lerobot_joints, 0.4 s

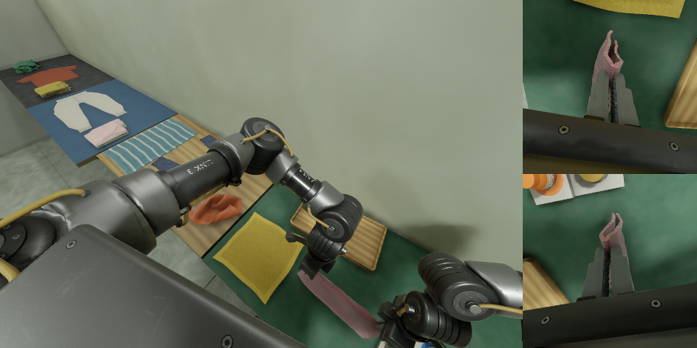R joints 75 34 -118 134 -71 -34 115, 300 -238 156, 1 1 -100, -95 30 0, 5. L joints 79 -7 -112 99 -71 -15 88, 367 -27 157, 1 -1 -100, 95 -31 1, 5. Torso joints 921. Base. Head 25 48. Camera 121 32 815, 61 28 -75, 42 -91 0
{"right_j1.pos": 75.2, "right_j2.pos": 34.1, "right_j3.pos": -117.9, "right_j4.pos": 133.9, "right_j5.pos": -70.8, "right_j6.pos": -34.0, "right_j7.pos": 114.5, "right_grip.pos": 4, "left_j1.pos": 78.6, "left_j2.pos": -7.1, "left_j3.pos": -112.4, "left_j4.pos": 98.6, "left_j5.pos": -70.6, "left_j6.pos": -14.7, "left_j7.pos": 87.6, "left_grip.pos": 5, "t1.pos": 921.4, "forward.pos": 0.0, "left.pos": 0.0, "turn_left.pos": 0.0, "pan.pos": 24.6, "tilt.pos": 48.2}

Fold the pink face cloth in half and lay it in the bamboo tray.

{"right_j1.pos": 85.4, "right_j2.pos": 31.2, "right_j3.pos": -119.6, "right_j4.pos": 129.1, "right_j5.pos": -69.2, "right_j6.pos": -29.8, "right_j7.pos": 111.7, "right_grip.pos": 6, "left_j1.pos": 84.5, "left_j2.pos": -4.4, "left_j3.pos": -112.1, "left_j4.pos": 95.3, "left_j5.pos": -68.4, "left_j6.pos": -14.7, "left_j7.pos": 82.9, "left_grip.pos": 6, "t1.pos": 921.4, "forward.pos": 0.0, "left.pos": 0.0, "turn_left.pos": 0.0, "pan.pos": 24.6, "tilt.pos": 48.2}
